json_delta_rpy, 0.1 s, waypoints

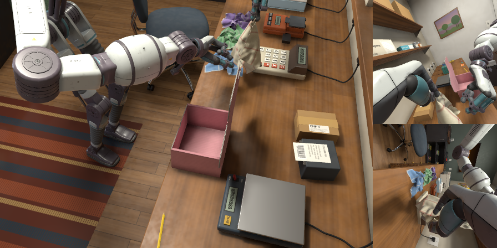R 716 -21 941, 78 33 -53, -39 92 0, 12, tips 22 35 153, 23 81 155, 9 54 93. L 767 65 1089, 7 -44 -89, -47 78 -42, 0, tips 10 -54 150, 27 -56 152, 9 -56 78. Base. Camera 1005 -1024 1743, -28 60 -75, 91 42 0

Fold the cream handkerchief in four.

{"right": {"position": {"x": 7.6, "y": 3.2, "z": 0.2}, "rotation": {"roll": 0.0, "pitch": 0.0, "yaw": -0.5}, "thumb": {"thumb_x": -0.1, "thumb_y": 0.4, "thumb_z": -0.1}, "index": {"index_x": -0.1, "index_y": -0.2, "index_z": -0.1}, "middle": {"middle_x": 0.2, "middle_y": 0.0, "middle_z": -0.4}}, "left": {"position": {"x": 0.8, "y": -0.1, "z": -1.1}, "rotation": {"roll": -0.1, "pitch": 0.1, "yaw": -0.1}, "thumb": {"thumb_x": 14.1, "thumb_y": -14.0, "thumb_z": -4.3}, "index": {"index_x": 2.4, "index_y": 13.0, "index_z": -6.0}, "middle": {"middle_x": 0.0, "middle_y": 0.0, "middle_z": -0.1}}, "base": {"forward": 0.0, "left": 0.4, "turn_left": 0.0}}
